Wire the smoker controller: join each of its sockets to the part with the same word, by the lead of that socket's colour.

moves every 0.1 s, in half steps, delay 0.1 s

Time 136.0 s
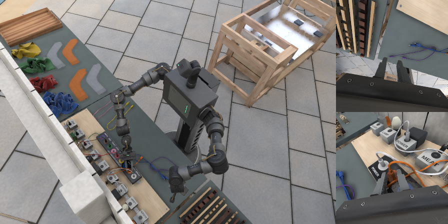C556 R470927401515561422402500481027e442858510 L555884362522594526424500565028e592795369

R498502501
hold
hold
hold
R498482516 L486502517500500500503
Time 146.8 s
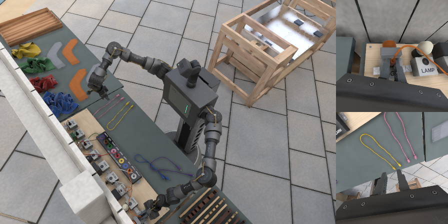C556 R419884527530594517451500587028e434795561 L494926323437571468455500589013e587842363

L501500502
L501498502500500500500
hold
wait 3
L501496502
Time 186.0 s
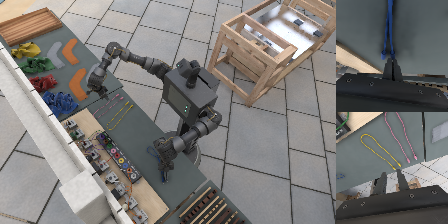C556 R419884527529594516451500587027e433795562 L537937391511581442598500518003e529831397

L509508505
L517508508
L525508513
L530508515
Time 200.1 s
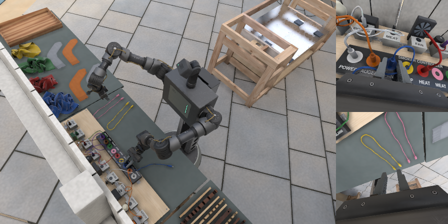C556 R419884527530594516451500587027e433795562 L461927411439558446434500575031e523843406

L521466519499502498500e494482507
L529438527502506490500e488432514
L531414528506508482500e484378520
L533396516508512468500e505336507
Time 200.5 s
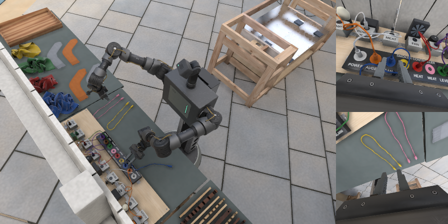C556 R419884527530594516451500587027e433796562 L466918415439560448436501577031e522838407

L539394509511518454500e536334478
L569424503515524444500e561372450
L601460502518528440500
L623494502517528438500
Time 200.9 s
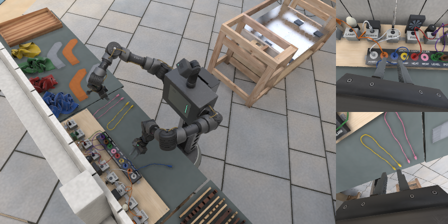C556 R419884527530594516451500587027e433795562 L476901417455580460448513585031e527809404

L627510502517528438500
L626520505518528436500
L624524506518528436500
L625528503518528436500
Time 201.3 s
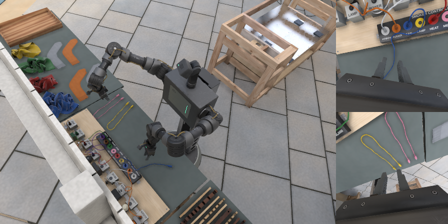C556 R419884527530594516451500587027e433795562 L501903417486596476472520594031e538803393

L626530500518528436500e509516485
L627536502518528436500e497526493
L624544501519528438500e488540497
L616560502518526440500
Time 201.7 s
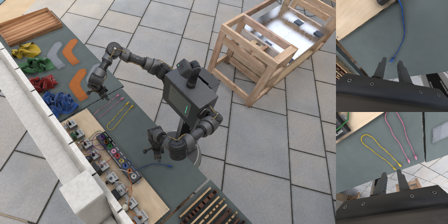C556 R419884527529594516451500587027e433795562 L525909417524596486498515599031e541806390

L604576499515524444500
L574582499512520456500
L543576499508514468500
L518556501506508482500
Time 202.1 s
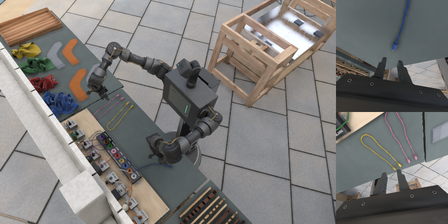C556 R419884527529594516451500587027e433795562 L543924417553584489517502599031e535821391

L505534502
hold
L500504500
hold
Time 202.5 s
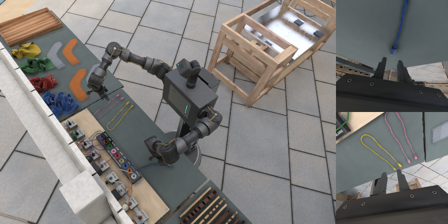C556 R419884527529594516451500587027e433795562 L544930417557581489519500598031e532829393

hold
hold
L503522497499502498497
L507544495499506498494
L506550498
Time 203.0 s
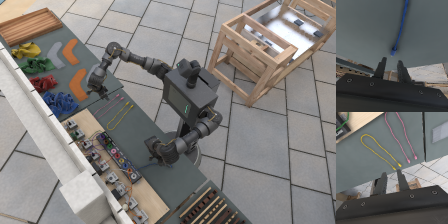C556 R419884527529594516451500587027e433795562 L544933417558581488520500598031e532830394

L502540499498502501497
L500528500
L500518500
hold
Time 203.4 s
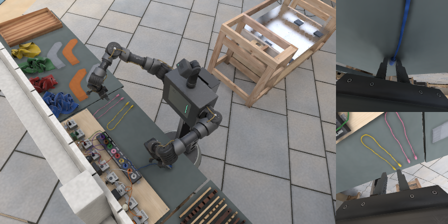C556 R419884527530594516451500587027e433795562 L545940417558581487521501598023e530837396

hold
hold
L502502499501500502477
hold
hold
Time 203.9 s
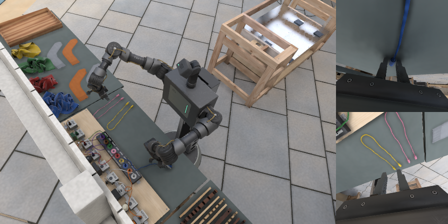C556 R419884527529594516451500587027e433795562 L545940417557581487521500598023e530838396

hold
hold
hold
hold
hold
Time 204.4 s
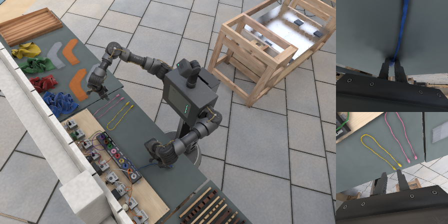C556 R419884527530594516451500587027e433795562 L545940417557581487521500598013e531838395

hold
hold
L490478498
L477450497499504503500
L460412498498508510500
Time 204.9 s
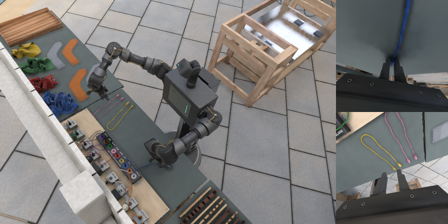C556 R419884527530594516451500587027e433795562 L543938417557581487521501598013e531837395

L449386498496514515500e498388512
L436366497494520522500e501352528
L430354495491526525500e509336542
L428348494489530531500e527336543
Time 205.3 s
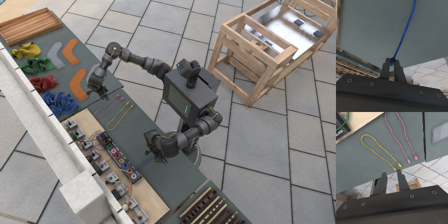C556 R419884527530594516451500587027e433795562 L532915416545587479532507595013e530816397

L428350494487532536500e543350540
L429356491482536540500e550364542
L426360490477538547500e556362561
L425368493474540550500e562376565
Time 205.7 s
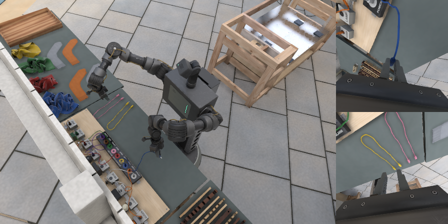C556 R419884527530594516451500587027e433795562 L518886414515591462548527583013e538785406

L419370493474538552500e566400552
L409376495479536557500e564428527
L400384495481530562500e554450509
L391396494484528565500e537474500
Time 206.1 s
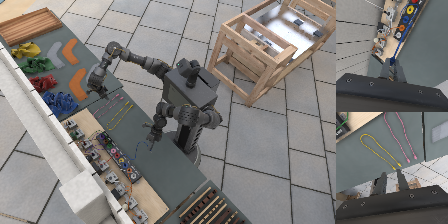C556 R419884527530594516451500587027e433795562 L501860414471581449551558563013e550764415

L380402495487526566500e519494494
L367410498493514564500
L353420498500498561500
L345428494505488559500
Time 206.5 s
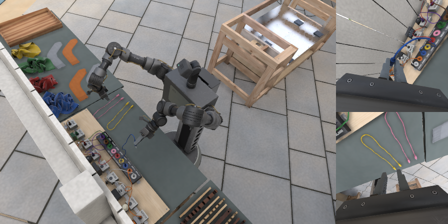C556 R419884527529594516451500587027e433795562 L477841413434556450528580553013e555761415

L341438494509482557500
L345454493515472550500
L348478491523464543500
L363526489528464536500
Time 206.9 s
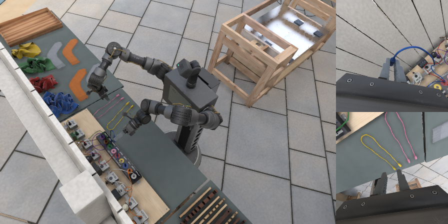C556 R419884527529594516451500587027e433795562 L446830412426535443490579561013e541769421

L381576490533470532500e401626527
L415628489538482527500e424636485
L451660488543490523500
L480674489547490519500
